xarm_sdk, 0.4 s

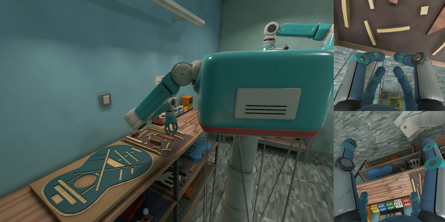R 371 -196 534, 0 0 -100, 0 100 0, 126, tips 0 -73 123, 72 0 123, 0 72 123, -72 0 123. L 281 364 125, -2 -7 -100, 83 55 -5, 25, tips 0 19 123, 19 0 123, 0 -19 123, -19 0 123. Base. Camera -662 253 556, 95 14 -28, 14 -99 -2
right.set_servo_cartesian([371.3, -195.8, 534.2, 179.9, -0.2, 180.0])
right.set_gripper_position(850)
right.move_thumb(0.0, -72.6, 123.2)
right.move_index(72.4, 0.0, 123.3)
right.move_middle(0.0, 72.4, 123.3)
right.move_ring(-72.4, 0.0, 123.3)
left.set_servo_cartesian([281.4, 364.2, 124.8, -176.8, 3.0, 123.6])
left.set_gripper_position(172)
left.move_thumb(0.0, 19.5, 123.1)
left.move_index(19.2, 0.0, 122.8)
left.move_middle(0.0, -19.4, 122.9)
left.move_ring(-19.2, 0.0, 122.8)
base.move(0.0, 0.0, 0.0)

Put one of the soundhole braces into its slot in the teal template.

right.set_servo_cartesian([371.4, -195.8, 534.4, 179.9, -0.2, 180.0])
left.set_servo_cartesian([247.1, 386.5, 119.8, -179.3, 0.4, 133.5])
left.set_gripper_position(171)
left.move_index(19.5, 0.0, 122.9)
left.move_middle(0.0, -19.5, 122.9)
left.move_ring(-19.5, 0.0, 122.9)
base.move(0.2, 0.0, 0.0)
